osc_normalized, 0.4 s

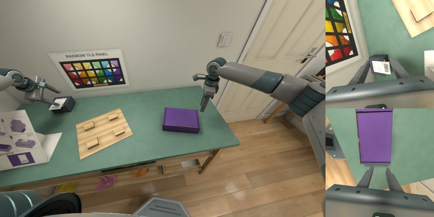R 673 -153 153, -3 1 -100, 99 -11 -3, 47. L 594 774 171, 47 14 -87, -84 -26 -49, 74. Base. Head 9 46. Camera 135 15 664, 69 10 -72, 15 -99 0

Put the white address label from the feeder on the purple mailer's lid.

[-0.064, -0.094, 0.043, -0.005, -0.027, 0.156, 0.27, -0.073, 0.328, -0.145, 0.000, -0.005, 0.006, -0.16, 0.000, 0.000, 0.000, 0.000, 0.000]
